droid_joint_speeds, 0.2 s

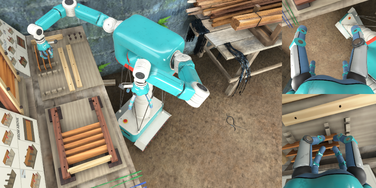R joints 47 95 -48 87 104 -88 3, 399 -562 116, -6 9 -99, 100 5 -6, 32, tips 0 -23 123, 23 0 123, 0 22 123, -23 0 123. L joints 101 64 -56 99 -66 113 -25, 414 236 343, 0 0 -100, 0 -100 0, 126, tips 0 73 123, 73 0 123, 0 -73 123, -73 0 123. Torso joints 385. Base. Camera 943 583 1253, -49 -32 -81, -61 79 6

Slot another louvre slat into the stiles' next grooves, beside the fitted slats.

[-0.44, 0.43, 0.01, -0.15, 0.12, 0.47, -1.18, 0.75, 0.000, 0.000, 0.000, 0.000, 0.000, 0.000, 0.000, 0.000, 0.000, 0.000, 0.000, 0.000, 0.00, 0.00, 0.00, 0.00, 0.00, 0.00, 0.00, 0.00, 0.000, 0.000, 0.000, 0.000, 0.000, 0.000, 0.000, 0.000, 0.000, 0.000, 0.000, 0.000, 0.000, 0.000, 0.000, 0.00]
